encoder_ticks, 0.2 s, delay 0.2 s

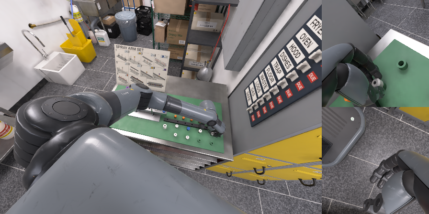R joints -37 12 -8 78 11 -55 -5, 14 -338 702, -78 0 -62, 62 1 -78, 32, tips 17 23 124, 26 71 125, 6 71 124, -15 71 121. L joints 50 19 -79 76 70 -37 -25, 494 -113 918, 0 1 -100, -9 100 1, 11, tips 17 -34 122, 25 -62 124, 6 -60 123, -13 -40 62. Torso joints 878. Base. Head 31 57. Camera 110 35 1619, 46 27 -84, 51 -86 0
1622,2187,1953,2935,2174,1422,1988,32,17,23,124,26,71,125,6,71,124,-15,71,121,2620,2265,1152,2909,2849,1622,1767,11,17,-34,122,25,-62,124,6,-60,123,-13,-40,62,878,0,0,2048,2395,2700

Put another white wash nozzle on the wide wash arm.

1622,2187,1953,2935,2174,1422,1988,31,17,23,124,26,71,124,6,70,125,-15,71,121,2622,2271,1154,2922,2845,1618,1775,0,19,-47,119,24,-53,121,6,-54,121,-13,-41,58,878,0,0,2048,2395,2700
